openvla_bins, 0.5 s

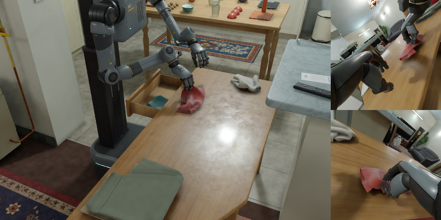R 123 -129 1736, 17 81 57, 67 33 -67, 0, tips 18 45 120, 25 61 124, 6 61 123, -13 57 121. L 205 -272 1888, 18 95 24, -42 -15 89, 44, tips 16 -17 124, 26 -77 125, 6 -77 124, -15 -77 121. Base. Camera 1657, -1 -82 -57

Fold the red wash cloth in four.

135 116 153 125 127 126 0 128 128 128 128 128 128 128 128 128 128 128 128 128 128 128 128 128 128 117 128 128 128 128 128 128 128 128 128 128 128 128 128 128 128
